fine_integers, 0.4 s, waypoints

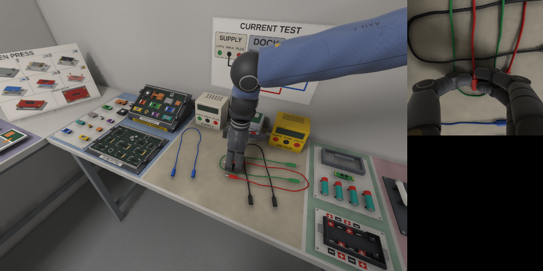R 577 150 7, 0 0 -100, -97 -26 0, 6, tips 0 -18 159, 15 8 160, -15 13 160. Camera 131 38 529, 67 36 -65, 47 -88 0
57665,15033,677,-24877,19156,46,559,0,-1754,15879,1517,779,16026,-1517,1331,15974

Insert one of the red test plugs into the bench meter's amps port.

57642,14981,2719,-24879,19159,44,0,0,-1401,15706,1517,531,15859,-1517,1159,15860
